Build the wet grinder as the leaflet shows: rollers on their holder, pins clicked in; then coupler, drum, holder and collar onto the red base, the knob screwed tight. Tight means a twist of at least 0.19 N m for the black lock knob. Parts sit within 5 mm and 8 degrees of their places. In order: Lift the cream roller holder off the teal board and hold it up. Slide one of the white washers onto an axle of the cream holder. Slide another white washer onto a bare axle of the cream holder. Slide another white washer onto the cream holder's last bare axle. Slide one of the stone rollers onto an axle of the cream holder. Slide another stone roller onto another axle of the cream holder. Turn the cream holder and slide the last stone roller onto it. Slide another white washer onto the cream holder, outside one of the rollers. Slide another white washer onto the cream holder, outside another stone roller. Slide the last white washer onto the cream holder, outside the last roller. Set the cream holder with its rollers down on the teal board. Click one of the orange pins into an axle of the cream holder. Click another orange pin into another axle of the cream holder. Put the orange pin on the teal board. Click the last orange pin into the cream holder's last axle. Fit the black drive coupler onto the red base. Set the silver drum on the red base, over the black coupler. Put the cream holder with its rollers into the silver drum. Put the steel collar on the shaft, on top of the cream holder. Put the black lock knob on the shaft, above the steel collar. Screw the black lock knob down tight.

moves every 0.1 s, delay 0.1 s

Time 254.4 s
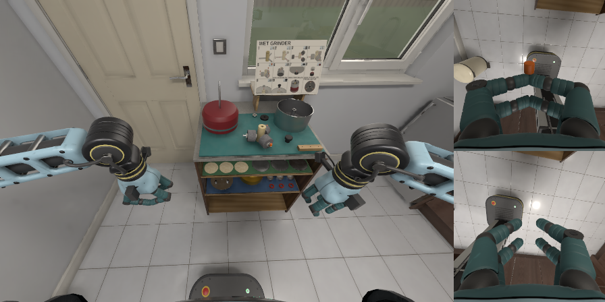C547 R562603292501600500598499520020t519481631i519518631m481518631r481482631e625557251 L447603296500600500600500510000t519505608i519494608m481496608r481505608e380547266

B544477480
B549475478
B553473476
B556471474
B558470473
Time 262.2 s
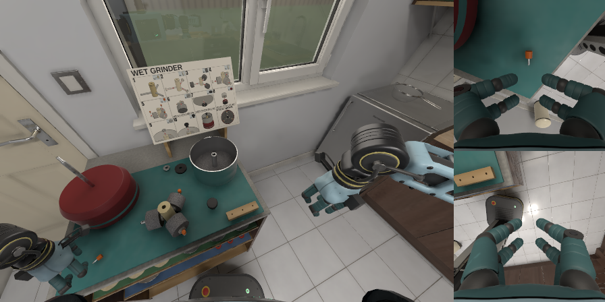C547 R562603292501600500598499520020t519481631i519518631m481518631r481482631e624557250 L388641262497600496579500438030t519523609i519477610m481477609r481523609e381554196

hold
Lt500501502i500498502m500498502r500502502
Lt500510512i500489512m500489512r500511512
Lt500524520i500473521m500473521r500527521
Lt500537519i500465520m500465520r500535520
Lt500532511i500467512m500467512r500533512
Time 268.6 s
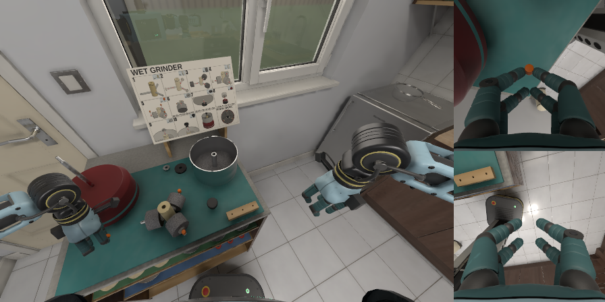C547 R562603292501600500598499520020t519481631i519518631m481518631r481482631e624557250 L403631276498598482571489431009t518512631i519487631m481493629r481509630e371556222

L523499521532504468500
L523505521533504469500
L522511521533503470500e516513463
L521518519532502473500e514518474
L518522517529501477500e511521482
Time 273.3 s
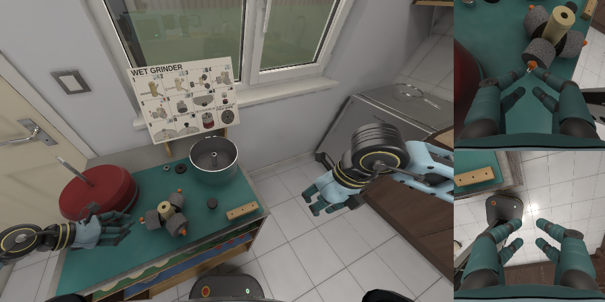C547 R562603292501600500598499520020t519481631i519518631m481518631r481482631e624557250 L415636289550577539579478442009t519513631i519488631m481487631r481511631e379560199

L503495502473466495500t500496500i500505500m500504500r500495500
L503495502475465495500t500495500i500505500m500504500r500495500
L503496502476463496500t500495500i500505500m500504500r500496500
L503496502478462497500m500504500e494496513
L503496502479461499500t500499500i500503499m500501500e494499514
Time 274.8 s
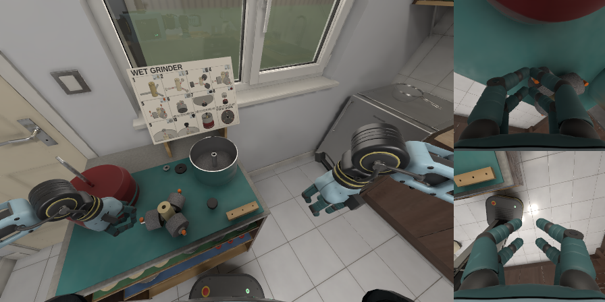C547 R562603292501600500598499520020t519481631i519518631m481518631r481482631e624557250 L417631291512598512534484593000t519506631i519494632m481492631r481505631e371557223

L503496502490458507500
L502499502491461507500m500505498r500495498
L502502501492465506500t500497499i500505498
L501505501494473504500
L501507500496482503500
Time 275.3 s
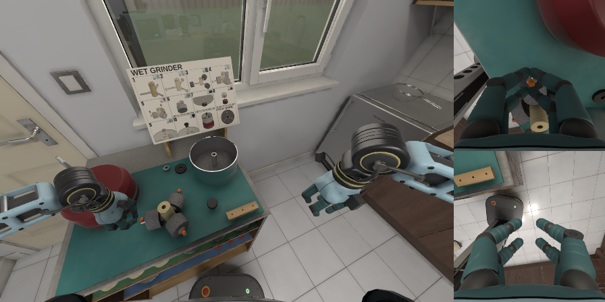C547 R562603292501600500598499520020t519481631i519518631m481518631r481482631e624557249 L418631292499600502481498598000t519507631i519495631m481492631r481505631e371557235

Lt500497499m500504498
hold
hold
Lt500498499
Li500504498r500496498
hold
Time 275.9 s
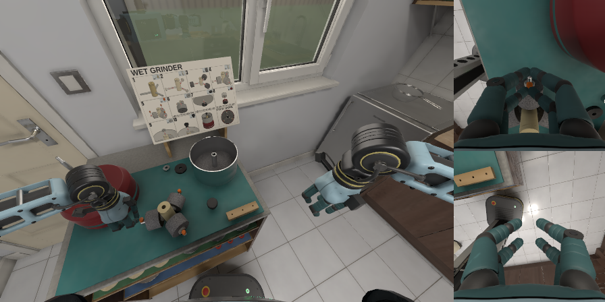C547 R562603292501600500598499520020t519481631i519518631m481518631r481482631e624557249 L418633292497600499470500595000t519507631i519494631m481492631r481505631e371557237

L502500501m500504498
L504500502
L507500503i500504498
L508501503
L507502502r500496498
L504503501
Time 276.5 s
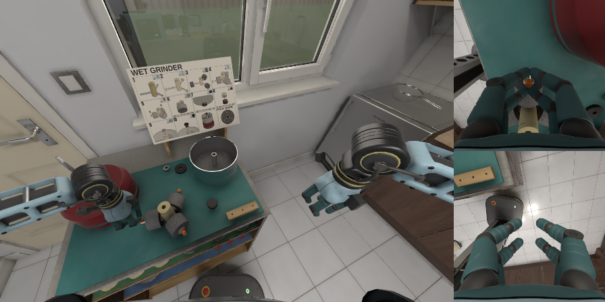C547 R562603292501600500598499520020t519481631i519518631m481518631r481482631e624557249 L420633293497600499470500595000t519507631i519494631m481492631r481505631e371557239

L500503499
L498504498
L498504498
L498503498
L498502499
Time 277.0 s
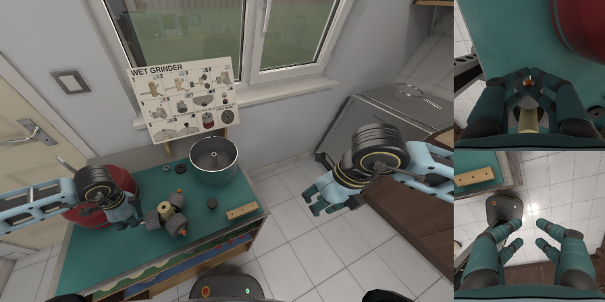C547 R562603292501600500598499520020t519481631i519518631m481518631r481482631e624557249 L420635293497600499470500595000t519507631i519494631m481492631r481505631e371558240

L497502499
L497502498m500503498r500497498
L497502498t500498499i500503498
L497501498
L496502498
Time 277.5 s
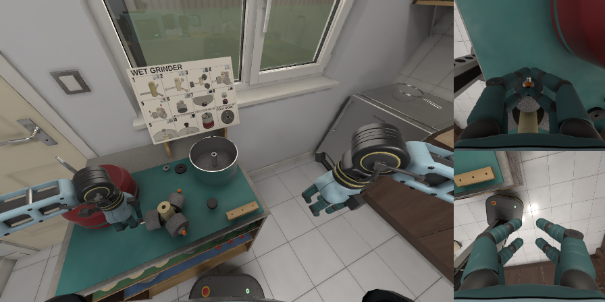C547 R562603292501600500598499520020t519481631i519518631m481518631r481482631e624557249 L419635293497600499470500595000t519507631i519494631m481492630r481505630e371558239

hold
L498501498500499500500
Lt500499499
hold
L500501499
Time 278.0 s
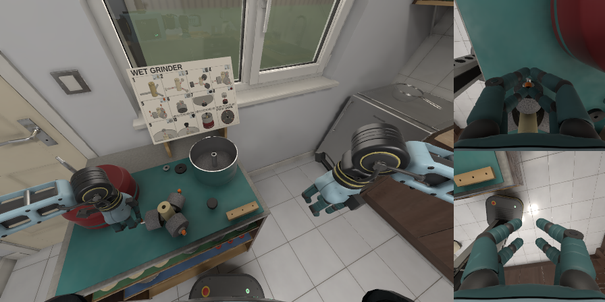C547 R562603292501600500598499520020t519481631i519518631m481518631r481482631e624557250 L418636293497600499469500595000t519507630i519494631m481492630r481505630e371558238

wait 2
L499502499500501500500t500498499
L499504498
L499506498i500504498
L499508498
L499509499
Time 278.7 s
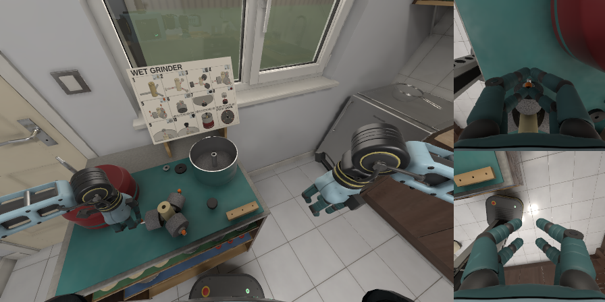C547 R562603292501600500598499520020t519481631i519518631m481518631r481482631e624557250 L417637293498600499470500595000t519507630i519494630m481492630r481505630e371558239

L499509499
L499510498
L499510498500500500500
L499510499
L499508499
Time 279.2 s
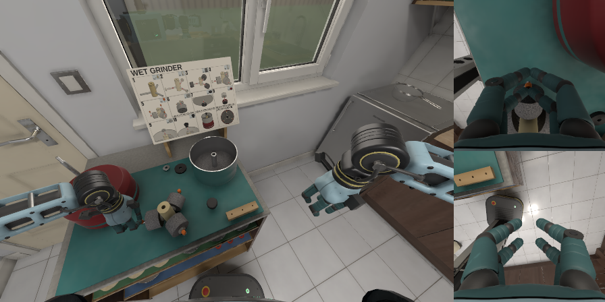C547 R561603292501600500598499520020t519481631i519518631m481518631r481482631e624557250 L417639293498600499470500595000t519507630i519494630m481492630r481505630e371558239

L499508499
hold
hold
L499497499i500503499m500503500
L500486501499501502500
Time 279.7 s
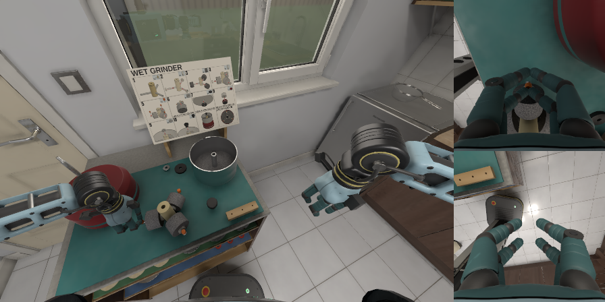C547 R561603292501600500598499520020t519481631i519518631m481518631r481482631e624557250 L417639293499600500470500595000t519507630i519494630m481492629r481505629e371558239

L503476509499502502500
L509471519499504501500t500499499m500502499r500498499
L517478536500507501500t500508501i500493501m500493501r500508501e507495541
L524488552500511500500t500525502i500474502m500476502r500526502e514494560
L529498566500514499500t500533501i500462501m500465501r500537501
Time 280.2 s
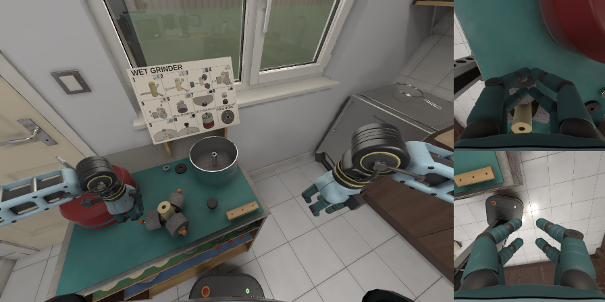C547 R562603292501600500598499519020t519481631i519518631m481518631r481482631e624557250 L422632302497600498477501597011t519515631i519488632m481486631r481512631e373557249

L532503574500515498500t500529500r500533500
L533505577501515498500r500520499
L535506577501516498500m500492499
L535506577502516498500t500501500i500497499
L535507577502516498500m500499500r500501500
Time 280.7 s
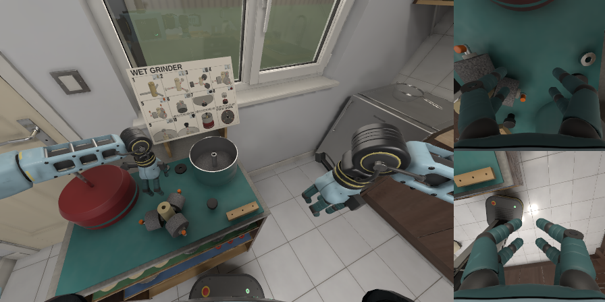C547 R562603292501600500598499520020t519481631i519518631m481518631r481482631e624557249 L433633329499600497496503600071t519544631i519457632m481457631r481543631e384557272

L533509572502515498500i500501500
L530511564502513498500i500501500m500501500
L522512547502510498500r500499500
L514511531503507499500t500499500
L507509516
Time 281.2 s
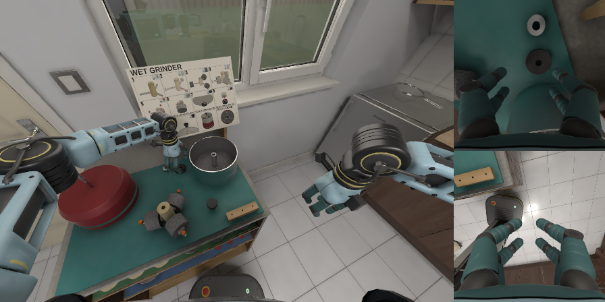C547 R561603291501600500598499520020t519481631i519518631m481518631r481482631e624557248 L445637356501600497515503599070t519543631i519457631m481457631r481543631e409563292

hold
hold
hold
L499500499
hold
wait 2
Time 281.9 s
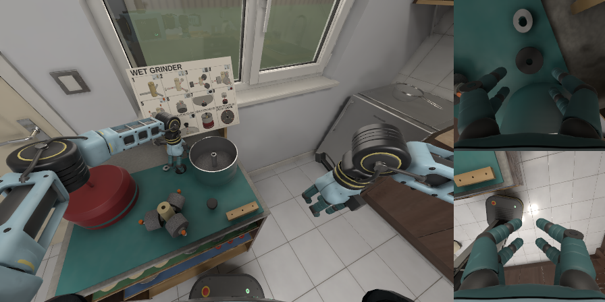C547 R562603291501600500598499520020t519481631i519518631m481518631r481482631e624557249 L446639358501600499516501599069t519542631i519457631m481457631r481542631e411564293

L499499499
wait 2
L499507499500500499500
L499515499500499499500
L499525498
L499530499500499499500
L500527498
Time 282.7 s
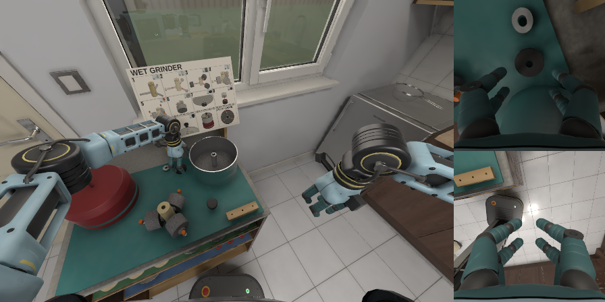C547 R562603291501600500598499520020t519481631i519518631m481518631r481482631e624557249 L445643358502600499516501599069t519542631i519457631m481457631r481542631e411566293

L500520499
hold
L500505499
L499502499501500500500
Lt500495500i500505500m500505500r500496500
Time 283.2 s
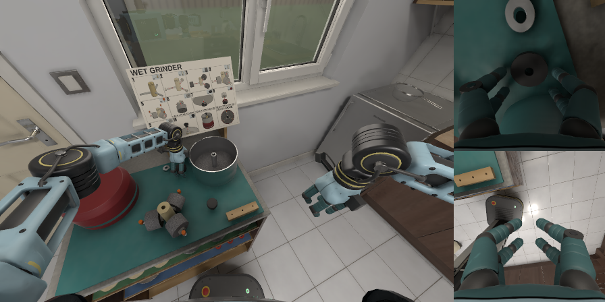C547 R562603291501600500598499520020t519481631i519518631m481518631r481482631e624557249 L446650358503600499515501599069t519542631i519457631m481457631r481542631e414570293

Li500510500
Li500505500r500496500
L500499498t500495500i500505500m500505500r500495500
Lt500495500i500503500m500505500r500495500
Lm500505500r500495500
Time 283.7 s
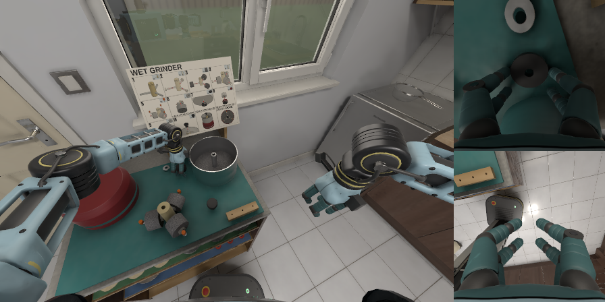C547 R562603291501600500598499520020t519481631i519518631m481518631r481482631e624557249 L445651358503600499515500599056t519536631i519464631m481463631r481538631e413570293

Lt500499500m500502500r500498500
Lt500496499i500508499m500506499r500494499
Lt500495499i500510499m500507499r500493499
Lt500493499i500511498m500508499r500492499
Lt500493499i500511498m500506499r500494499
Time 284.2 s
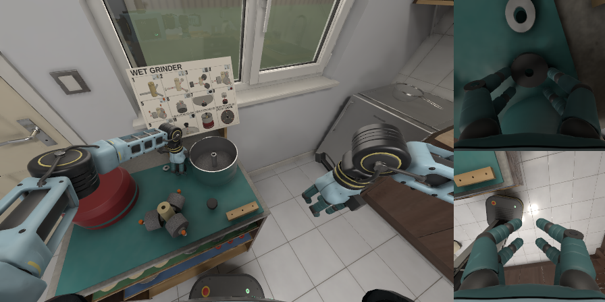C547 R562603291501600500598499520020t519481631i519518631m481518631r481482631e624557249 L445651358503600499515500599052t519534631i519466631m481471631r481529631e413570293

Lt500494500i500509499m500502500r500498500
Lt500495499i500506499m500499500r500501500
Lt500496500i500505500m500497501r500503501
Lt500497500i500504500m500496501r500504501
L499495499m500496501r500504501
L499489499t500498500i500504499
L499477496500502500500m500497500r500503500e492485499
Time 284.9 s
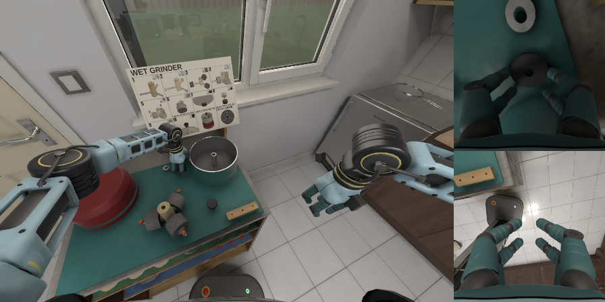C547 R562603291501600500598499520020t519481631i519518631m481518631r481482631e624557249 L445651358503600499516500599053t519534631i519465632m481470631r481530631e413569293

L498463489500506500500
L496451478500512500500
L495443465500519500500m500500499r500500499
L493440452499526500500t500495499i500508499m500504499r500496499
L491440443499532500500t500494499i500510499m500506499r500494499
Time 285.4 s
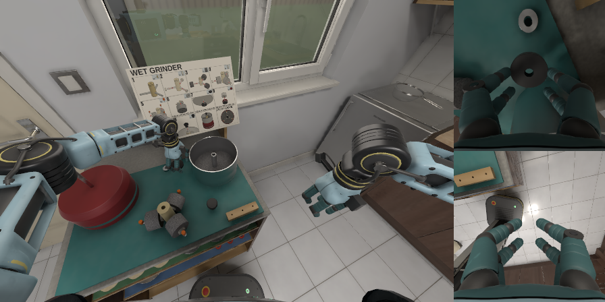C547 R562603291501600500598499520020t519481631i519518631m481518631r481482631e624557248 L445636353502600500526499597053t519534631i519465631m481468631r481533631e404561290

L490443436499536500500
L490447432499539500500t500495499i500508499m500502500r500498500
L490453428498541501500t500496499i500506499m500499500r500501500
L489459425498542501500t500497500i500505500m500497501r500503501
L489466425498543501500
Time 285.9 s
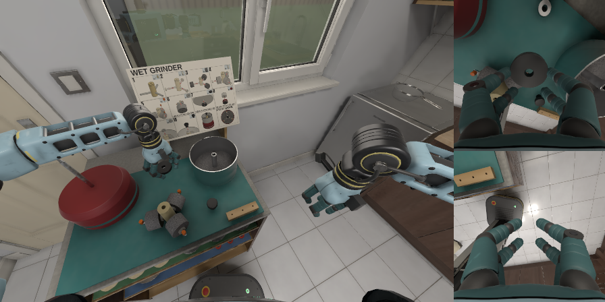C547 R562603291501600500598499520020t519481631i519518631m481518631r481482631e624557249 L441614329502600500568499573052t519533631i519465631m481473630r481528630e386551275

L489475426498542500500t500498500i500504500m500497500r500503500
L491483435498537500500r500503500
L492490448498529500500m500498500
L495494465498520501500t500498500i500504500m500498500
L497497480t500497500i500506500m500501500r500499500
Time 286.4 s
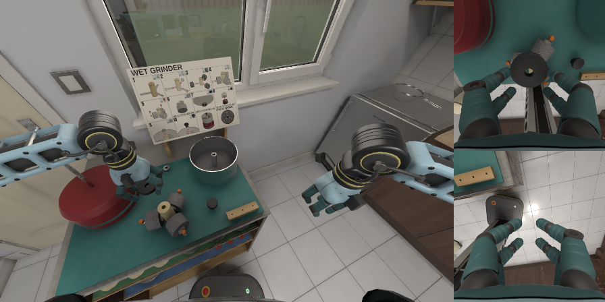C547 R562603292501600500598499520020t519481631i519518631m481518631r481482631e624557249 L438604302501600499596499528053t519534631i519465631m481469631r481532631e376551257

L499498491498505500500t500496500i500508499m500503500r500497500
Lt500494500i500509499m500505500r500495500
L500499498499501500500t500495499m500503500r500496500
Li500506499m500501500r500499500
Lt500497499i500505499m500498500r500502500
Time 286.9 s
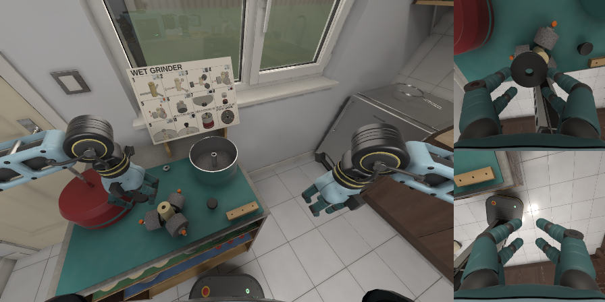C547 R562603292501600500598499520020t519481631i519518631m481518631r481482631e624557249 L437603297500600497598500519052t519534631i519466631m481472631r481529631e375551254

R500495499e500496501 L500495499i500504500m500497500r500503500e500492501
R500488499e500489501 L500488499t500498500m500497500r500503500e500485500
R500479499e500480501 L500479499i500504500m500497500r500503500e500477500
R500471499e500474501 L500471499e500473501
R500465498e500470501 L500465499t500498500e500469501
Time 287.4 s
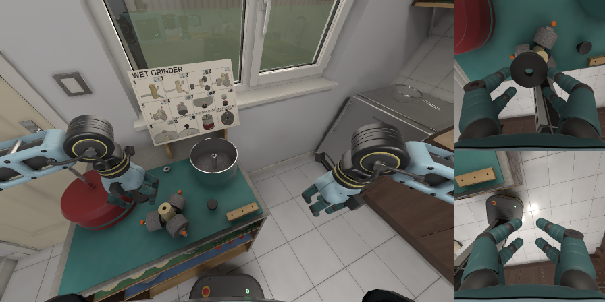C547 R562603292501600500598499520020t519481631i519518631m481518631r481482631e624556249 L437603297500600497598500518053t519534631i519465632m481469631r481531631e375549254

R500464499e500469501 L500464499t500496500i500507499m500502500r500498500e500468501
R500467499e500469501 L500467499t500495500i500508499m500503500r500497500e500468501
R500469499e500469501 L500469499t500494499i500509498m500505499r500495499e500469501
R500470499e500470501 L500470499t500496499i500507499m500502500r500498500e500469500
R500471499e500471501 L500471499e500471500
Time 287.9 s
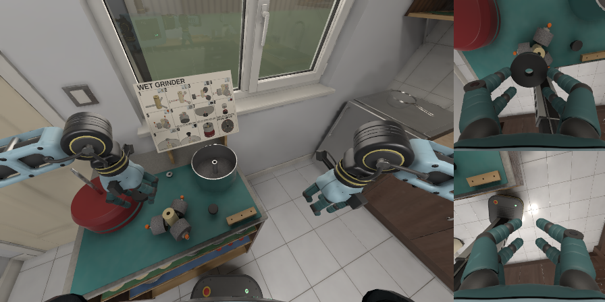C547 R562601292501600500598499520020t519481631i519518631m481518631r481482631e624557249 L437602297500600497598500518052t519534631i519465631m481471631r481530631e375550254

R500476499e500474500 L500476499t500497500i500505500m500498501r500502501e500474500
Re500480500 L500485499t500497500i500504500m500497500r500503500e500481501
Lt500498500m500497500
hold
Li500504500r500502500
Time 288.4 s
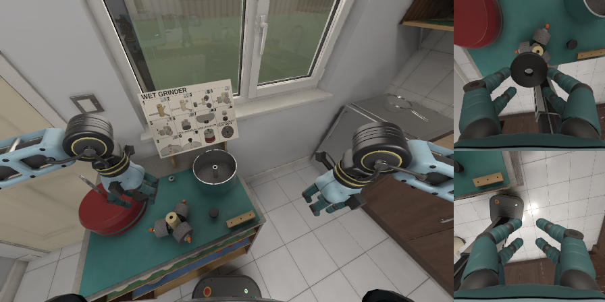C547 R562603292501600500598499519020t519481631i519518631m481518631r481482631e624556249 L437603297500600497598500518053t519534631i519465631m481469631r481531631e375550254

R500498499 Lr500501500
Lt500496500i500507499m500502500r500498500
Li500508499m500503500r500497500
L498499499500498500500r500496500
L492498502500494500500i500506499m500501500r500499500
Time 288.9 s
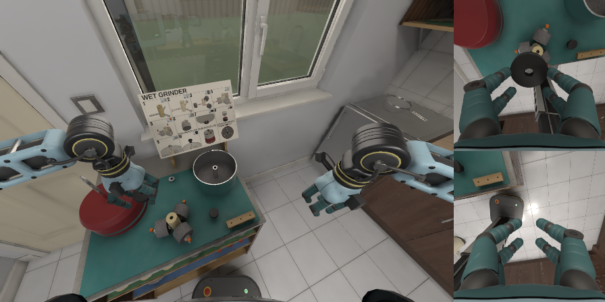C547 R562603292501600500598499520020t519481631i519518631m481518631r481482631e624556249 L437603297500600497598500519052t519534631i519466631m481470631r481530631e375550254

L482498506501486500500i500505499m500499500r500501500
L469497511501477500500t500497499r500502500
L457496515501468500500i500504500m500498500r500502500
L449495518500462500500t500498500m500498500r500502500
L445494519500459501500i500504500r500502500
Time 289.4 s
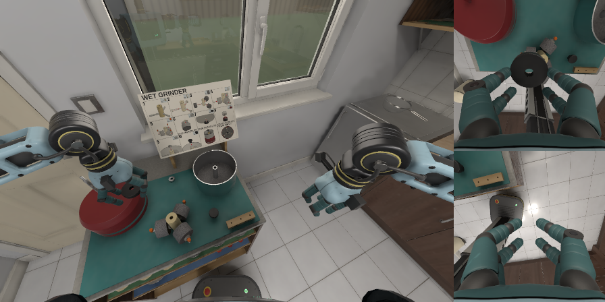C547 R562603292501600500598499520020t519481631i519518631m481518631r481482631e624556249 L427602301501600498590500544053t519534631i519465631m481470631r481531631e373551249

L443494520500457501500
L442494520501456501500t500497499i500505499m500501500r500499500
L442494520501456501500t500496499i500506499
L442494520500456501500m500502500r500498500
L442494520500456501500
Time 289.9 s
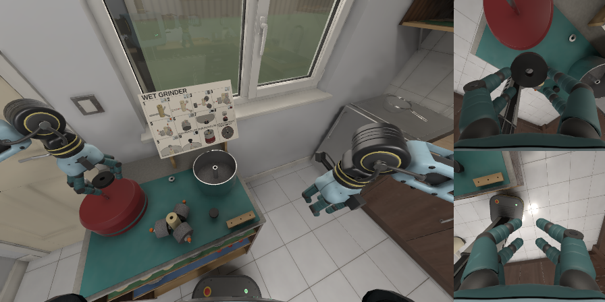C547 R562603292501600500598499520020t519481631i519518631m481518631r481482631e624556249 L404600310503600499549500587052t519534631i519465631m481469631r481531631e371553241

L444496520500458501500t500497500m500501500
L449499518501462501500i500504500m500499500r500501500
L458504515501468501500t500498500
L471507510501477501500m500498500r500502500
L483507506500486501500i500504500
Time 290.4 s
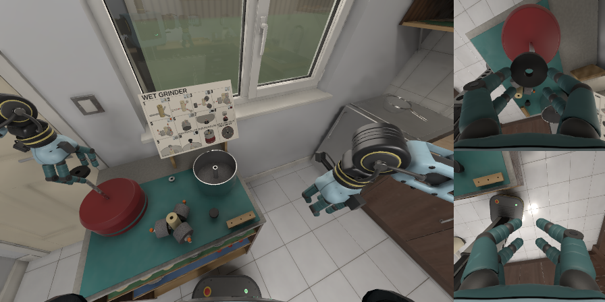C547 R562602292501600500598499520020t519481631i519518631m481518631r481482631e624556249 L384600317503600500498500600053t519534631i519465631m481470631r481531631e372553241

L492505502500493501500
Lt500497500i500506499m500501500r500499500
Lt500496500i500507499m500503500r500497500
Li500508499
Li500506499m500502500r500498500
Li500505499m500499500r500501500
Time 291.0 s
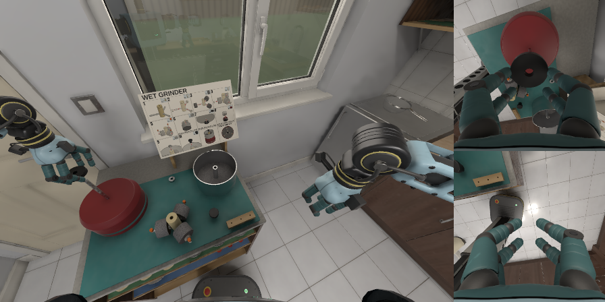C547 R562602292501600500598499520020t519481631i519518631m481518631r481482631e624556249 L380602318503600500489500599052t519534631i519466631m481471631r481530631e372553242

Lt500497500
L501499499i500504500m500498500r500502500
L502499499t500498500m500498500r500502500
Li500503500
L502499499m500498500
Lr500501500
Lm500499500
Lt500497499i500505499m500501500r500499500
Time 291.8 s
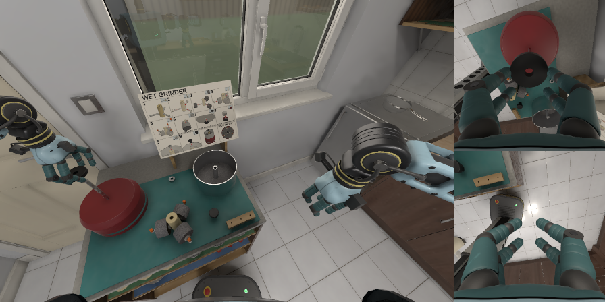C547 R562602292501600500598499520020t519481631i519518631m481518631r481482631e624556249 L381602319503600500489500599052t519534631i519465631m481468631r481532631e372553242

Lt500496499i500506499m500502500r500498500
L500501499
L500503500
L500506500t500497500i500505500r500501500
L500509500t500498500i500504500m500499500
L500512500
L500514499
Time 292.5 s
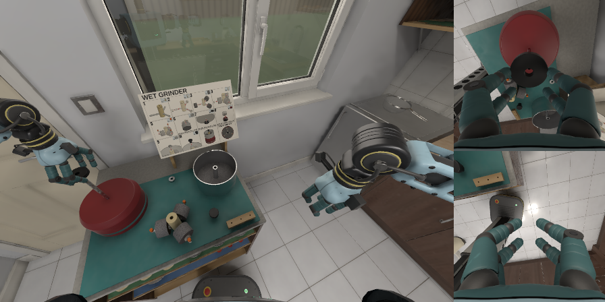C547 R562602292501600500598499520020t519481631i519518631m481518631r481482631e624556249 L380605319503600500489500599053t519534631i519465631m481469631r481531631e372554243

L501515499i500504500m500499500r500501500
L501516498501500499500
L500517499501500495500t500497500i500505500m500501500r500499500
L499518499502500489500i500506499
L497518498502500481500
